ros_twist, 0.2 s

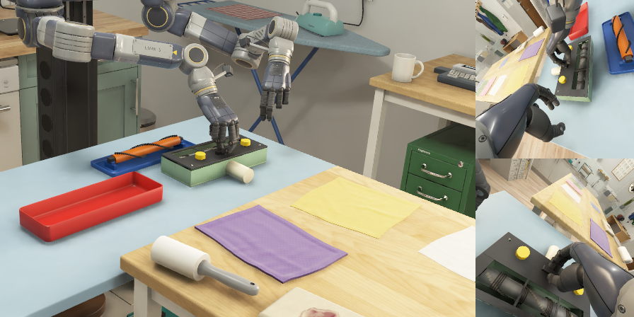R 620 -11 65, 1 0 -100, 100 -1 1, 7, tips 15 38 124, 24 60 125, 7 60 125, -10 40 64, -21 39 57. L 586 188 109, 0 1 -100, -61 79 1, 36, tips 15 -22 124, 24 -72 125, 6 -72 126, -10 -40 66, -21 -39 59. Base. Camera 1862 -1254 768, -64 67 -38, 70 71 7

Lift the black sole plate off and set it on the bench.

right_twist: {linear: {x: -0.004, y: 0.001, z: 0.011}, angular: {x: 0.00, y: 0.00, z: 0.00}}
right_gripper: {position: 0.000}
right_thumb: {thumb_x: 0.000, thumb_y: 0.000, thumb_z: 0.000}
right_index: {index_x: 0.000, index_y: 0.000, index_z: 0.000}
right_middle: {middle_x: 0.000, middle_y: 0.000, middle_z: 0.000}
right_ring: {ring_x: 0.000, ring_y: 0.000, ring_z: -0.012}
right_little: {little_x: 0.002, little_y: -0.001, little_z: -0.007}
left_twist: {linear: {x: -0.002, y: 0.000, z: 0.001}, angular: {x: 0.00, y: 0.00, z: 0.00}}
left_gripper: {position: 0.035}
left_thumb: {thumb_x: 0.000, thumb_y: 0.000, thumb_z: 0.000}
left_index: {index_x: 0.000, index_y: 0.000, index_z: 0.000}
left_middle: {middle_x: 0.000, middle_y: 0.000, middle_z: 0.000}
left_ring: {ring_x: 0.000, ring_y: 0.000, ring_z: 0.000}
left_little: {little_x: 0.000, little_y: 0.000, little_z: 0.000}
cmd_vel: {linear: {x: 0.000, y: 0.000}, angular: {z: 0.00}}
